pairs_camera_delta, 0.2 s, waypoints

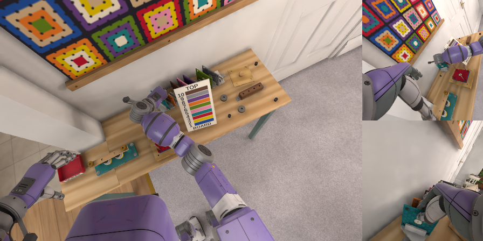R -112 -120 942, -2 1 100, 65 -76 2, 5, tips 15 35 125, 24 55 126, 6 55 126, -10 40 66. L -338 162 559, 8 18 98, -16 97 -17, 96, tips 15 12 123, 21 -106 124, 4 -106 125, -13 -107 122. Base. Camera 926, -16 -33 -93

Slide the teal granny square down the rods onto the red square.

R: position x=+0 y=+0 z=+1 grip=-4 thumb thumb_x=+1 thumb_y=+14 thumb_z=-6 index index_x=-2 index_y=-6 index_z=-3 middle middle_x=+0 middle_y=-5 middle_z=-4 ring ring_x=+0 ring_y=+0 ring_z=-3 | L: position x=+0 y=+0 z=+0 | base forward=+0 left=+0 turn_left=+0.0
